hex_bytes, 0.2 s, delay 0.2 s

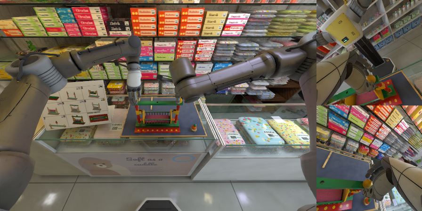R 115 365 439, 0 100 0, 46 0 89, 32, tips 14 25 134, 26 74 136, 7 73 135, -11 45 62. L -127 365 436, 0 100 -1, -14 1 99, 31, tips 15 -27 134, 26 -75 136, 6 -72 135, -11 -46 62. Base. Head 0 43. Camera 1484, 0 68 73, 100 0 0

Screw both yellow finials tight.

8008008008008008008BF7FE80C800800800800800800800800806813800800800800800800895800800800800800800800800800800804810800800800800800
